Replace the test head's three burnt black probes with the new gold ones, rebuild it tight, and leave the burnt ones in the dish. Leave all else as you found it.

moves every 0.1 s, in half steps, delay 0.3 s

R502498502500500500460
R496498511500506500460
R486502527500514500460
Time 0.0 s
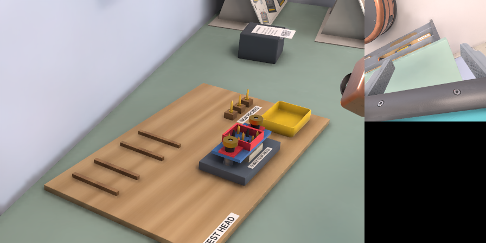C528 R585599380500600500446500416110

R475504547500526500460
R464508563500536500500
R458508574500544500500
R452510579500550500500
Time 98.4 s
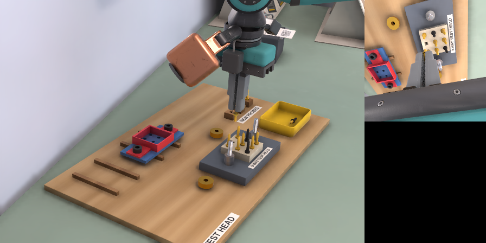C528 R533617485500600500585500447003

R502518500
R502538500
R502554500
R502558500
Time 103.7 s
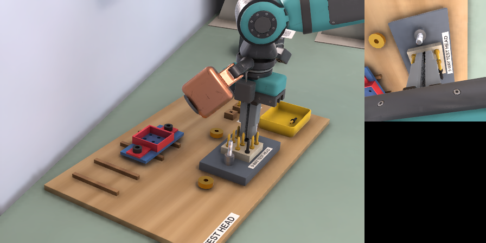C528 R540631486500600500585500447003

R523404531495500505500
R545426561489500508500
R564460591482500511500
R575486607474500516500
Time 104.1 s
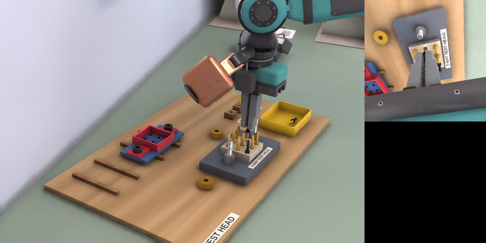C528 R540621486500600500585500447003

R580504614471500519500
R582514614469500519500
R579528610467500520500
R574546601467500520500
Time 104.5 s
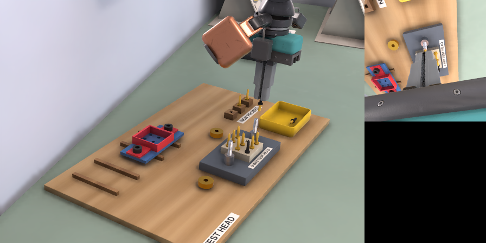C528 R550615502492599488585500447003

R553574576471502519500
R534594547476502516500
R517590519
R507572507493500505500
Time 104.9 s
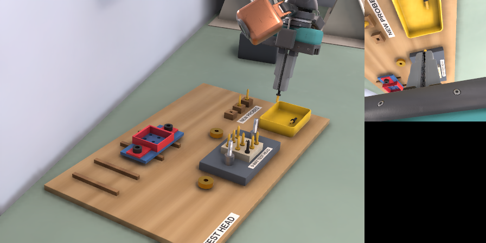C528 R561621517482594470585500448003

R504542501
R502522500498500500510
R502508500500500500509
hold
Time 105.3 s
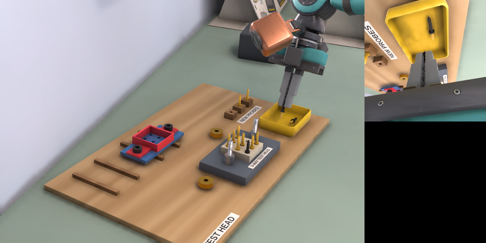C528 R563634520478591464585500447003

hold
hold
hold
R502482500
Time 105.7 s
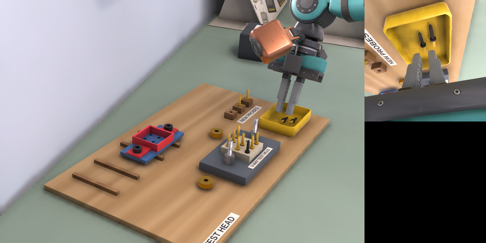C528 R563635520478591464585500447012

R500466502504500499500
R486448511513500494500
R469440523522500486500
R444456540531500481500
R424480553535500478500
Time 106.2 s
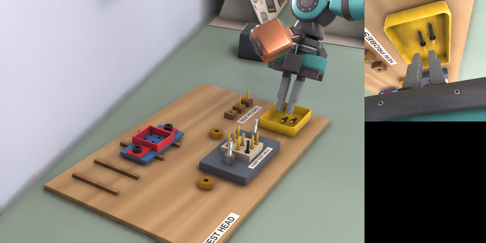C528 R563633520478591465585500447012

R411500561539500477500
R409510562538500475500
R422510554535500480500
R438508543530500483500
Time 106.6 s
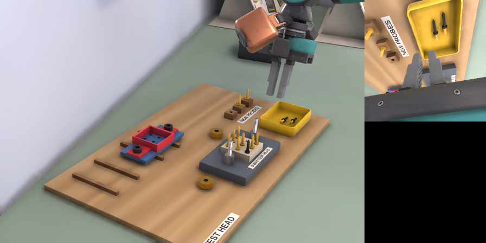C528 R555627526487597479585500447012

R464504526
R482500513
hold
hold
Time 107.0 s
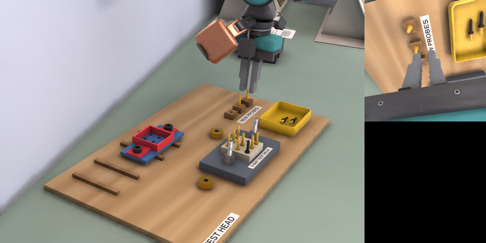C528 R543629535499600497585500447012

hold
R502510500
R502522500
R502532500
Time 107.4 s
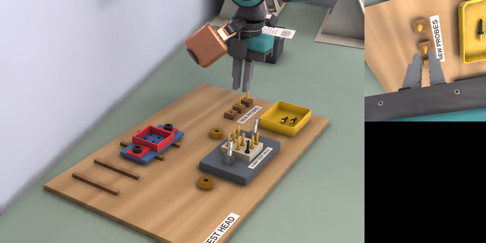C528 R541629536500600500585500447012

R500534500
R500526500
R502518500
R502510500
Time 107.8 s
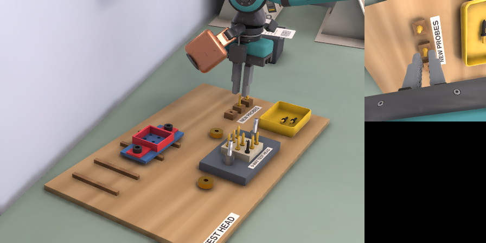C528 R541633536500600500585500447012

hold
hold
R502498500500502500488
hold
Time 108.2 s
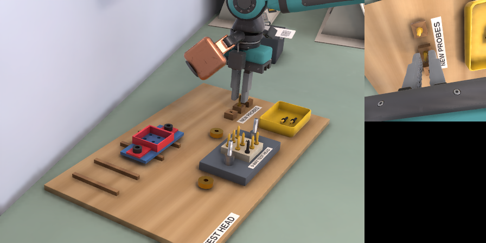C528 R541636536500600500585500447012

hold
hold
hold
hold
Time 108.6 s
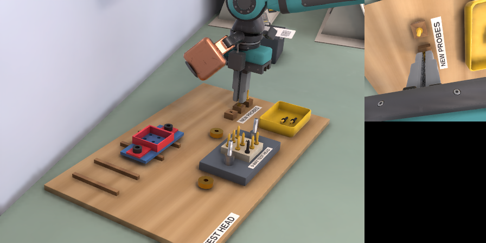C528 R541636536500600500584500446003

R502482500
R502462500
R502426498
R502400489
R501394457
R501408421500498500500
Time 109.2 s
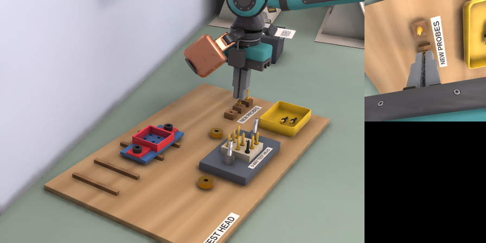C528 R541632536500600500584500446003

R501438384
R500464364
R498486356
R500496352
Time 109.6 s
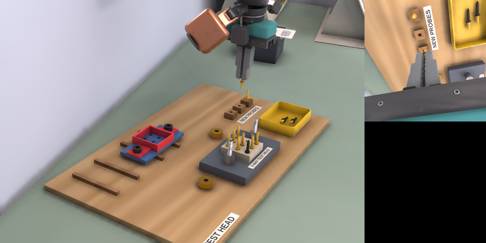C528 R541617527500600500585500447003

R500500352
R500502356
R500504376
R500502405
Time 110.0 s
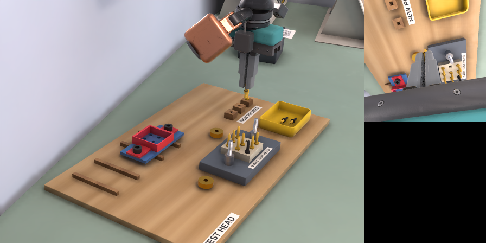C528 R540616504500600500585500447003

R502502439
hold
hold
hold
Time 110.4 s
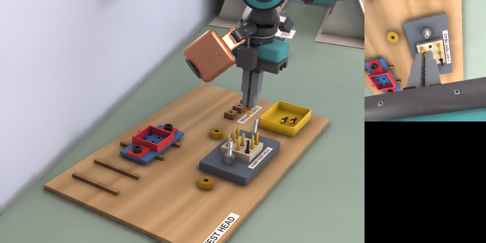C528 R540617488500600500585500447003

R502496500
hold
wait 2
R502518502
R502540502
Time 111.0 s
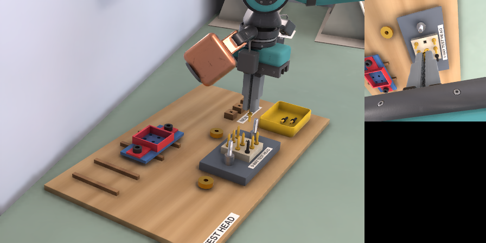C528 R540617486500600500585500447003

R502556500
R502558500
R502552500
R502542502
R502538502
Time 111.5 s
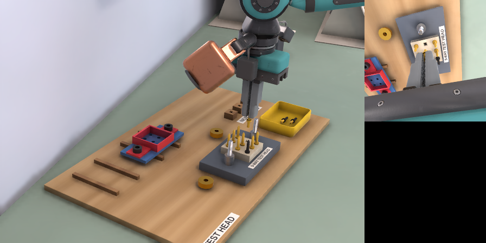C528 R539622486500600500585500447003

R504532501
R502524500
hold
R502508500
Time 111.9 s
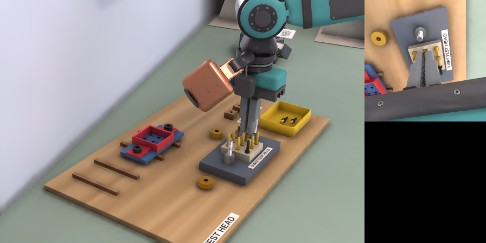C528 R539629486500600500585500447003

hold
hold
R502504500
R502500500500500500510
R502500500500500500506
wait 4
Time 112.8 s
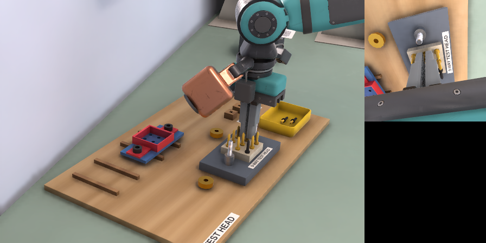C528 R539631486500600500585500447008

hold
hold
R502476502
R502458498
R500450478
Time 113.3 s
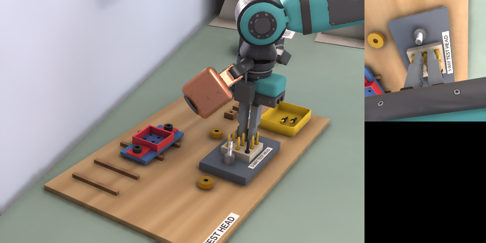C528 R539631486500600500585500447009

R499458456
R498474440
R497488436
R498496452
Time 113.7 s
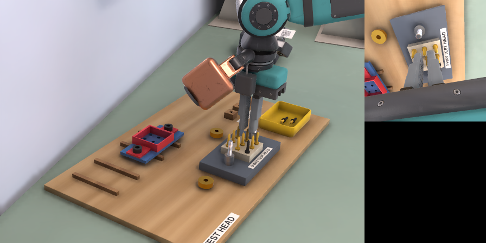C528 R539625484500600500585500447009

hold
hold
hold
R504496499
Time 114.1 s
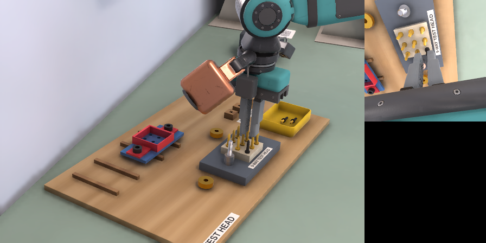C528 R538624475500600500585500447009

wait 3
R502508502
R502520502
R502530502
R502532500
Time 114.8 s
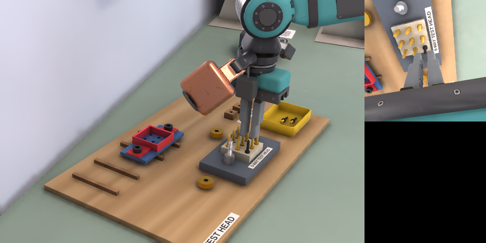C528 R539624475500600500585500447009

R502526500
R502518500
hold
hold
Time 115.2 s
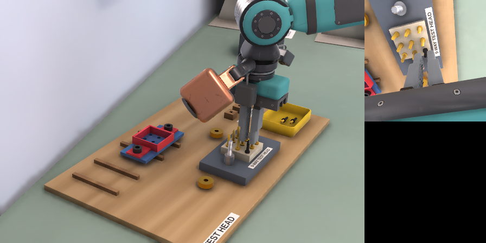C528 R538629475500600500585500447009

hold
R504498501500500500491
hold
hold
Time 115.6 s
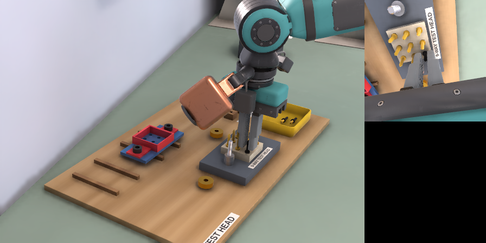C528 R538631475500600500585500447009

hold
hold
hold
R502482500
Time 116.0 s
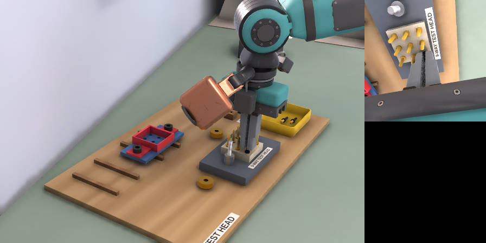C528 R538631475500600500585500447003

R502464500
R502432500
R505406505
R518404534496500503500
R533424565493500505500
R547456598486500511500
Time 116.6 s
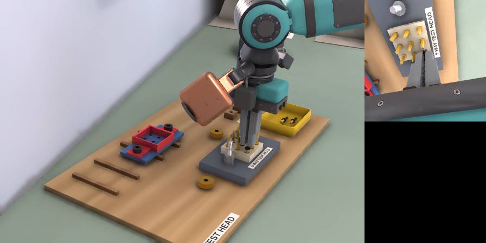C528 R538626475500600500585500447003

R554480617480500513500
R559500624476500516500
R560508628474500516500
R560510630474500516500
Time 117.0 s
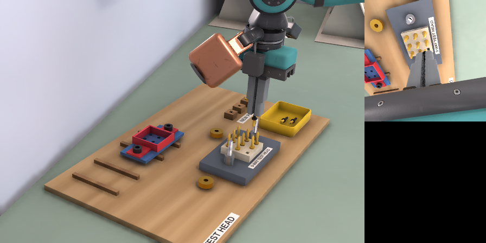C528 R544614487496600493585500447003

R560512628474500516500
R557528624474500516500
R553546613474500516500
R540574583476502514500
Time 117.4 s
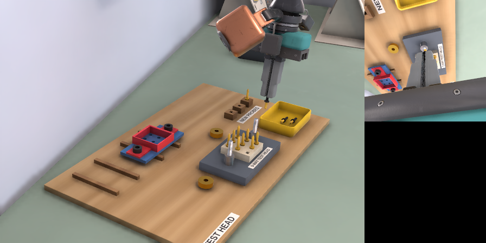C528 R552616504488597481585500448003

R527594550482502511500
R512588522487502508500
R505570507
R502540502
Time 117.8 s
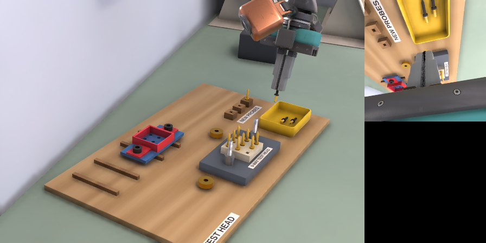C528 R559623520480592467585500447003

R504520499500500500510
R502506500500500500509
hold
hold
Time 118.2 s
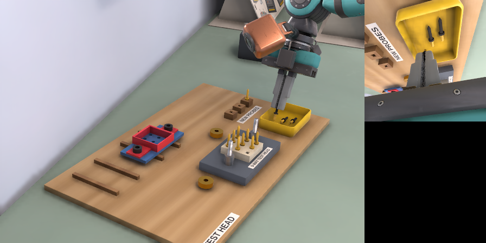C528 R560634522478590464585500447003

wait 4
R502498498
hold
hold
R502482498502500500500
R500466502504500499500
R492448515513500494500
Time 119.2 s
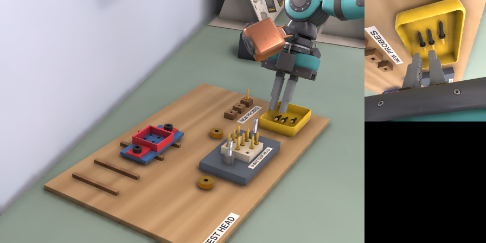C528 R560635522478590464585500447012

R481442534522500486500
R467456556531500481500
R454480575537500478500
R445500586540500475500
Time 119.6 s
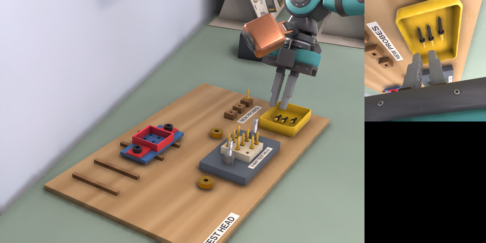C528 R559630523479592467585500447012

R444510588540500475500
R450510579535500480500
R460508563528500485500
R476504540519500491500
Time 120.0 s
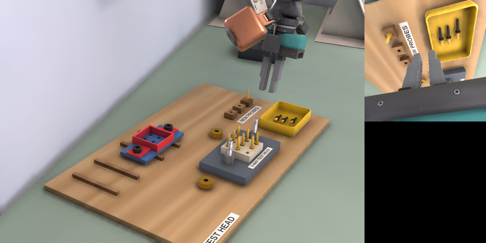C528 R552627534491598485585500447012

hold
hold
hold
hold
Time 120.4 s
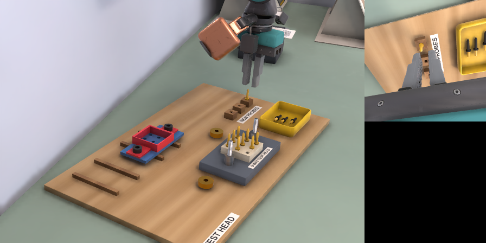C528 R546629543499600499585500447012

R502510500
R502522500
R502532500
R502532500
